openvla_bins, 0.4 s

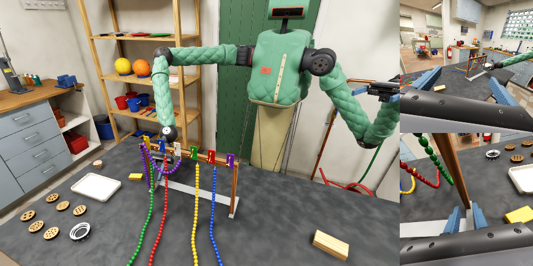R -192 192 872, -21 90 -39, -96 -12 24, 28. L 627 -136 727, -90 29 -32, -41 -34 84, 110. Camera 656, -2 -86 -51

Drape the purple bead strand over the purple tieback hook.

123 108 136 128 82 99 65 128 128 128 128 128 128 255
